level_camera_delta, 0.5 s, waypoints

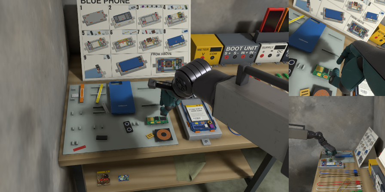R 86 537 567, -17 98 -6, 2 6 100, 0, tips 18 34 104, 19 61 104, 6 36 87, -8 31 78, -18 32 70. Base. Camera 588, 4 65 76, 100 -6 0

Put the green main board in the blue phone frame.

R489511499501480502501t500500500i500500500m500500500r500500499l500500501 B500500500
